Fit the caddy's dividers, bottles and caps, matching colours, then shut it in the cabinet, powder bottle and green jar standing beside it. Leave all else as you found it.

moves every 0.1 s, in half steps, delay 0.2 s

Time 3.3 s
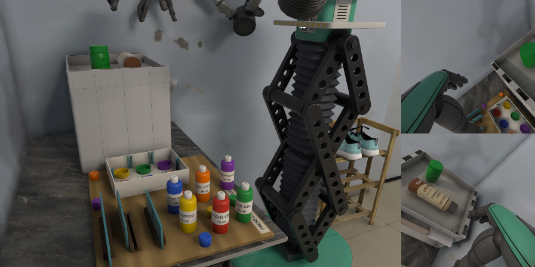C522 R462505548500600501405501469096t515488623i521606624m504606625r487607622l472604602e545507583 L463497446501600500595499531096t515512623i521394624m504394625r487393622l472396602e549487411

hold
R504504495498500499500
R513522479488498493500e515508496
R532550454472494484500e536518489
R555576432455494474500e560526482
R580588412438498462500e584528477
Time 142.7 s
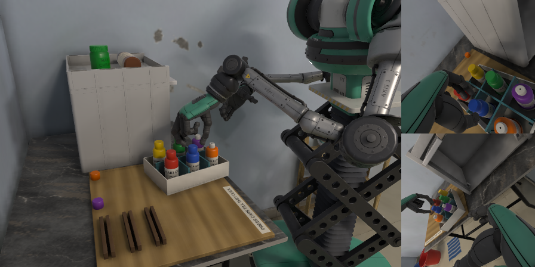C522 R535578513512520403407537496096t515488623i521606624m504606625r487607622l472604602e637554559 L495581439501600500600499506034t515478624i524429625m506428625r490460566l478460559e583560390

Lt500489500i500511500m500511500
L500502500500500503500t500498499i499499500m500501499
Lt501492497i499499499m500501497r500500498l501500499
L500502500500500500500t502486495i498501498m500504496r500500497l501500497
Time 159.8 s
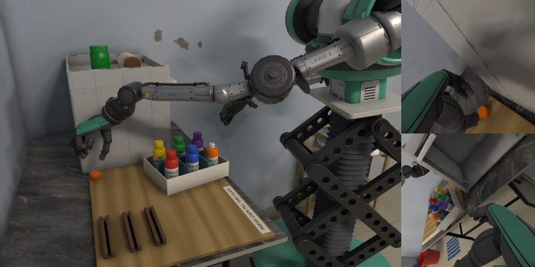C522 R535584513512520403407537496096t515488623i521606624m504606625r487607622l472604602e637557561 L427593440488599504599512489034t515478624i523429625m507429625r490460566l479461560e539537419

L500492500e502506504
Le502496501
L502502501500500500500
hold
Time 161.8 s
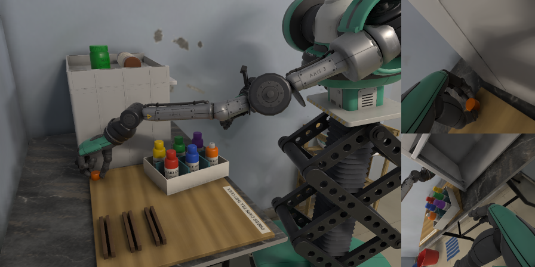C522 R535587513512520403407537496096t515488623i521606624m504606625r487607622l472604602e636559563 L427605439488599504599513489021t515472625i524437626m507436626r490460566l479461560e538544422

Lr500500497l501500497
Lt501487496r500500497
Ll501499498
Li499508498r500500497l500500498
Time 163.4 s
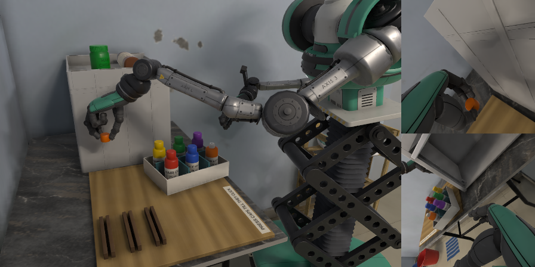C522 R535587513512520403407537496096t515488623i521606624m504606625r487607622l472604602e636559563 L440576440486599503599514490018t514471624i524437625m506437625r490457556l478458551e545552409

L613504511
L612502510
L612502510
L612502510
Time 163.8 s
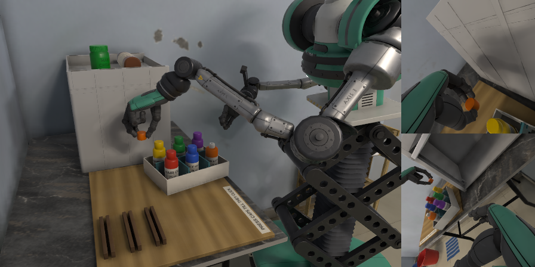C522 R535587513512520403407537496096t515488623i521606624m504606625r487607622l472604602e636559563 L463576443486599504598514490018t514471624i524437625m506437625r490457556l478458551e560563399

L612504510
L610502509
L610502509
L603502509
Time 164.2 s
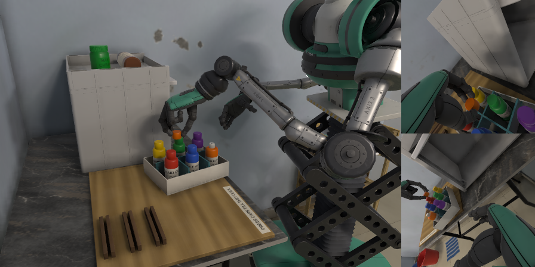C522 R535587513512520403407537496096t515488623i521606624m504606625r487607622l472604602e636559563 L487576445486599504598514490018t514471624i524437625m506437625r490457556l478458551e575569393

L581502508
L555502506
L528502503
hold
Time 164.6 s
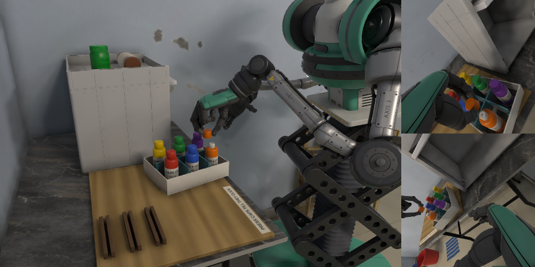C522 R535587513512520403407537496096t515488623i521606624m504606625r487607622l472604602e636559563 L506576447486599504599514490018t514471624i524437625m506437625r490457556l478458551e588571388

hold
hold
L498510499500500497500
L498522499e504496491
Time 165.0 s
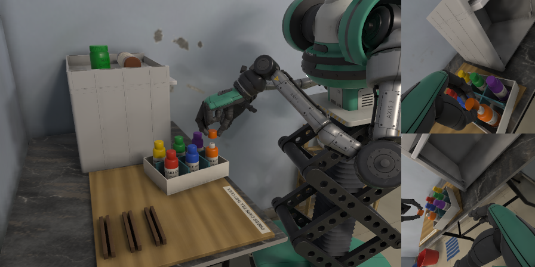C522 R535587513512520403407537496096t515488623i521606624m504606625r487607622l472604602e636559563 L508576447487599504599513490018t514471624i524437625m506437625r490457556l478458551e591571387

L498526499e509496492
L498522499
L500520500
L500518500t501490497i499506498m501505498
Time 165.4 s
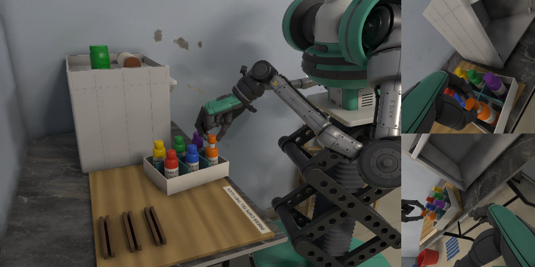C522 R535587513512520403407537496096t515488623i521606624m504606625r487607622l472604602e636559563 L508580447488599504599512490018t514471624i524437625m506437625r490457556l478458551e592571386

L500514500t500497499i499502499m500502499
L500508500t500501500i500499500m500499500
Lt500501500i500498500
L500500500498500499500t500501500i500498500m500498500
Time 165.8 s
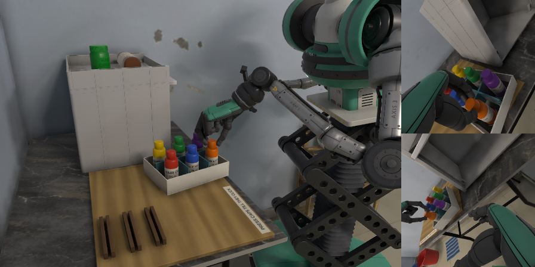C522 R535587513512520403407537496096t515488623i521606624m504606625r487607622l472604602e636559563 L508584447488599504599512490020t514472624i524437625m506437625r490457556l478458551e594571386

L497488500495500486500t500502500i500497500m500497500
L494476501492500477500t500504500i500495500m500495500r500501501l500501501
L485476504494500481500t501503500r500501502
L479486505t501501500r500502506l501502505
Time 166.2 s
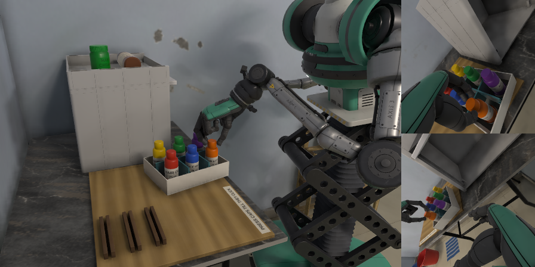C522 R535587513512520403407537496096t515488623i521606624m504606625r487607622l472604602e636559563 L508582447494600502599506490025t514474624i524434625m506434625r490457556l478458551e591571387

L476494505r500501504l501501504
L478498506r500503504l501502504
L485504504r500501505l500500504
L494510501l500500504
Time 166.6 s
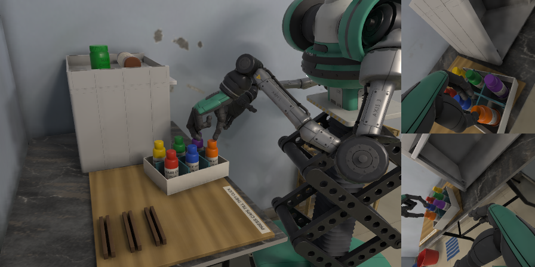C522 R535587513512520403407537496096t515488623i521606624m504606625r487607622l472604602e636559563 L504580448501600500599499490030t515476624i524431625m506431625r490459561l479460555e582571392

L500518500l500500502
L501530498500500497500
L500540500499500494500r500500501
L498548499
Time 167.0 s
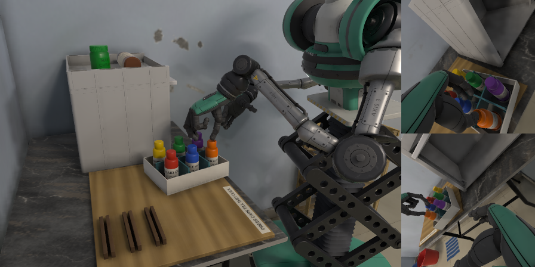C522 R536587513512520403407537496096t515488623i521606624m504606625r487607622l472604602e636559563 L503580448500600500599500490030t515476624i524431625m506431625r490460565l478461559e581571392

L500548497498498496500
L500544497t502499502
L493502500502500501500t502502502i500498500m500498500
hold
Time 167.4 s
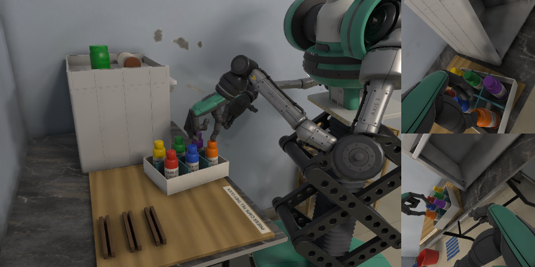C522 R536587513512520403407537496096t515488623i521606624m504606625r487607622l472604602e636559563 L503581449504600500599496490030t514476623i524431625m506431625r490460566l478461559e580571393

Lt502503501
hold
Lt499500500
L501504498t499500500
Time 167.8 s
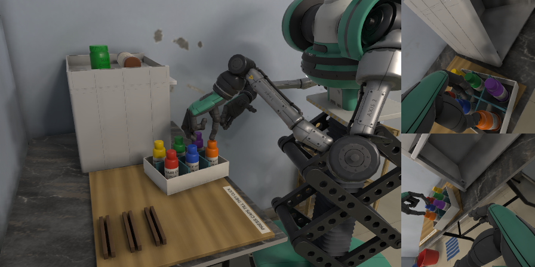C522 R535587513512520403407537496096t515488623i521606624m504606625r487607622l472604602e636559563 L502581449504600501599496490035t516478625i524429625m506429625r490460566l478461559e579571394

hold
L500502500t499499500m500501500
L501494498t499493500i500506500m500506500
L501482498t499488500i500511500m500512500
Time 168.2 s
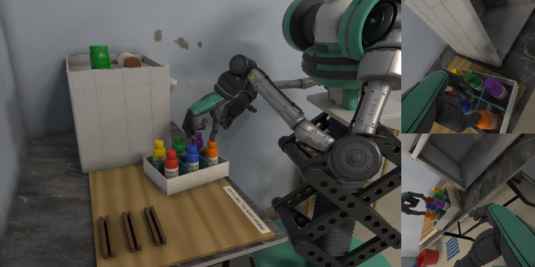C522 R535587513512520403407537496096t515488623i521606624m504606625r487607622l472604602e636559563 L502581449503600501599497490034t516477625i524429625m506429625r490460566l478461559e579571393

R500500500 L500480500t500488500i500512500m500512500
L500488500t501497499i499501500m500502499
L500496500t501492498i499503499m500503498r500500498l500500499
Lt500499500i500501500m500501500r499500500l500500501
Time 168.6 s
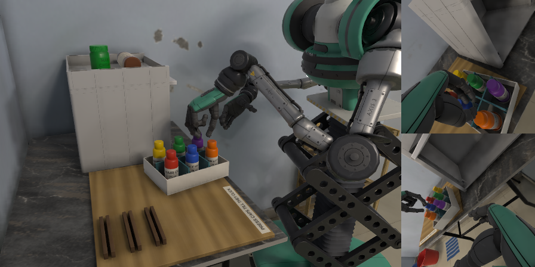C522 R535587513512520403407537496096t515488623i521606624m504606625r487607622l472604602e636559563 L502578449503600501599497490011t515466625i524440625m506441626r490460566l478461559e578571394

Lt500495499i500504500m500504500r500500499l501500500
Lt500494498i500504499m500504499r500500498l501499498
L506506499499500502500t500497498i500501499m500501499r500500498l501500498
L511512498496500505500t500508500i500493500m500492500r500499500l500499500
